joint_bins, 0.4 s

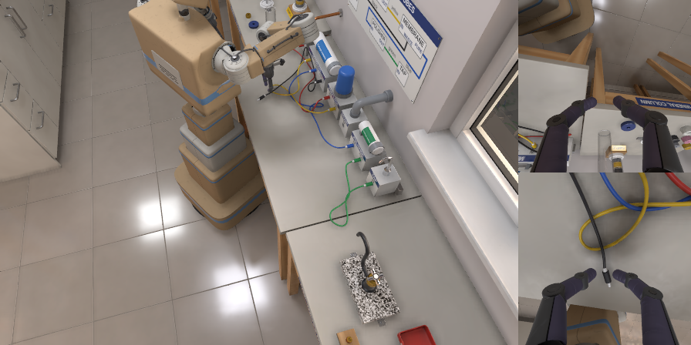R joints 102 17 -118 126 -62 -7 -52, 275 -155 66, 1 4 -100, -39 -92 -4, 24, tips 0 -21 146, 0 20 146. L joints 124 28 -138 144 -50 -24 87, 317 244 125, 31 -4 -95, 25 97 4, 24, tips 0 21 146, 0 -19 146. Torso joints 501. Base. Camera -566 -1097 1328, 32 42 -85, 73 -69 -6

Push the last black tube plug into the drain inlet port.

117 119 124 120 132 136 72 48 128 128 128 128 128 128 128 128 128 128 128 128 128 49 128 128 128 128 128 128 128 128 128 128
